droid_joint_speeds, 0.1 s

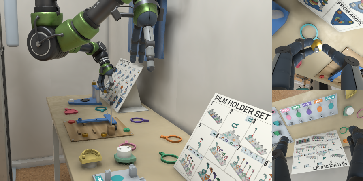R joints 38 -4 135 -35 -105 -138, 301 -470 392, 0 1 -100, 14 99 1, 126, tips 0 -75 146, 12 74 147, -12 74 147. L joints 40 9 72 40 -91 77, 439 428 116, -2 -2 -100, 49 -87 1, 16, tips 0 17 145, 12 -17 146, -12 -15 146. Torso joints 831. Base. Camera 17 -1170 481, 35 91 -22, 94 -35 3

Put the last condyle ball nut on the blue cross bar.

[0.00, 0.00, 0.00, 0.00, 0.00, 0.00, 0.00, 0.000, 0.000, 0.000, 0.000, 0.000, 0.000, 0.000, 0.000, 0.000, 0.18, -0.07, 0.17, -0.01, 0.62, 0.95, 0.99, 0.000, 0.000, 0.000, 0.000, 0.000, 0.000, 0.000, 0.000, 0.000, 0.000, 0.000, 0.000, 0.00]
